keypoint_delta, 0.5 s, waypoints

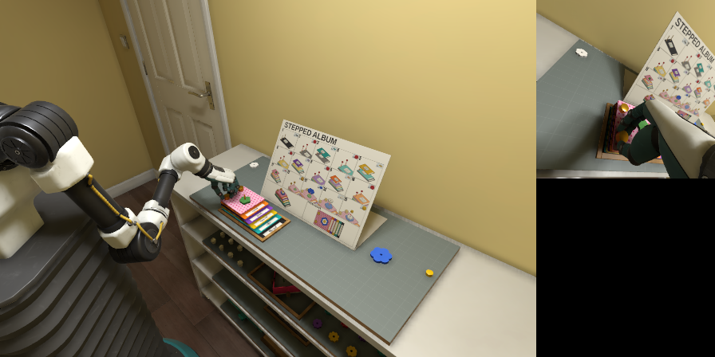R -205 674 923, -1 100 0, 91 1 42, 12, tips 12 32 124, 25 58 125, 6 60 125, -10 41 57, -22 41 52. Base. Camera 1558, -5 56 83, 100 8 0

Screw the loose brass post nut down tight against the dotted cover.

R500501499511500511493499491t510527490i497487495m499487494r500500500l500500500 B501500500
